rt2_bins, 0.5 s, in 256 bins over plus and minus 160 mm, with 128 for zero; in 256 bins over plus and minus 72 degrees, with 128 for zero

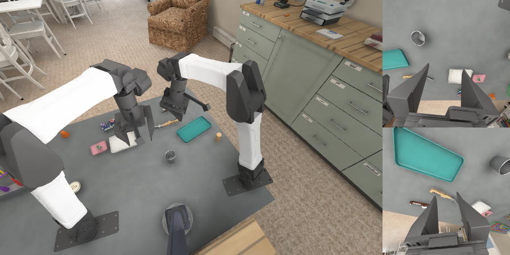R 378 -114 110, 6 20 -98, -83 55 6, 46. L 262 70 158, 0 2 -100, -2 100 2, 75. Camera -88 -21 638, 59 -17 -79, -28 -96 0

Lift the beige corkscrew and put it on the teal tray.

0 163 140 106 134 118 180 99 128 128 128 128 128 128 0
